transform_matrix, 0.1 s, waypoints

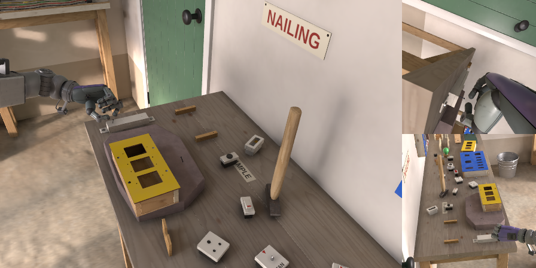R 679 250 46, 22 -93 -31, 98 21 7, 0, tips 17 35 104, 19 61 104, 6 36 86, -9 32 78, -18 32 69. Base. Camera 543 -547 601, 37 69 -62, 89 -45 3
matrix: 0.002 0.976 0.217 0.679 0.318 0.205 -0.926 0.250 -0.948 0.071 -0.310 0.046; gripper: 0.000; thumb: 0.017 0.035 0.104; index: 0.019 0.061 0.104; middle: 0.006 0.036 0.086; ring: -0.009 0.032 0.078; little: -0.018 0.032 0.069
base: 0.000 0.000 0.000

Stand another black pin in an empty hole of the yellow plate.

matrix: -0.004 0.976 0.216 0.679 0.312 0.206 -0.927 0.250 -0.950 0.064 -0.306 0.038; index: 0.019 0.060 0.104; middle: 0.006 0.036 0.087; ring: -0.009 0.031 0.077; little: -0.018 0.033 0.069
